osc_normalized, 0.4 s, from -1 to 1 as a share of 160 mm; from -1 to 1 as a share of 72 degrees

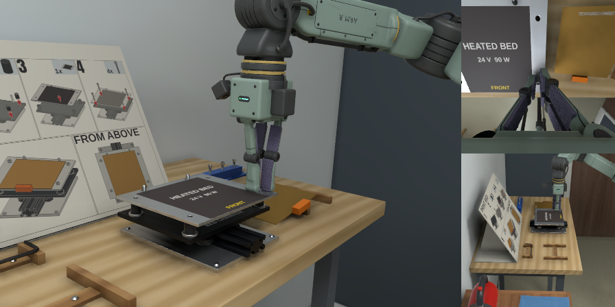R 460 433 81, 0 0 -100, 62 -78 0, 6. Base. Camera -159 628 259, 95 -24 -21, -23 -97 5

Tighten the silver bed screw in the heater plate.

[-0.004, -0.002, 0.000, -0.001, 0.001, 0.026, 0.99, 0.000, 0.000, 0.000]
